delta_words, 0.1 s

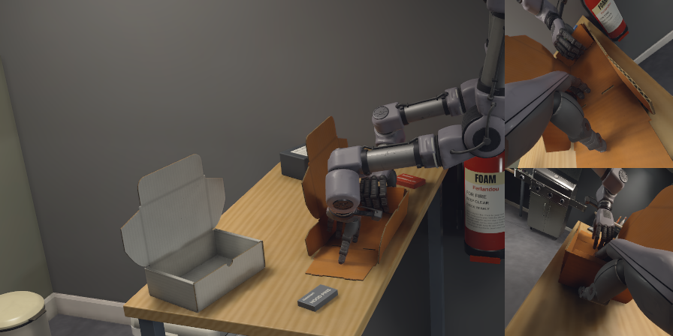R 272 795 1809, 1 93 -36, -55 -29 -78, 26, tips 15 26 124, 22 66 126, 5 69 127, -13 72 122, -34 76 109. L 142 799 1601, -17 98 8, -29 2 -96, 93, tips 13 8 124, 26 -102 124, 5 -98 125, -16 -100 122, -38 -96 106. Base. Camera 1665, -4 34 94, 99 11 0

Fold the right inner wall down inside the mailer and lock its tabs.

R right 10 down 14 away 1 cw 1 tipright 1 open 2t500498500i500500499m500501499r500501500l500501500 L right 6 down 15 near 1 tipaway 0 close 15t502497501i500504501m500501500r500500500l500499499 B500500500
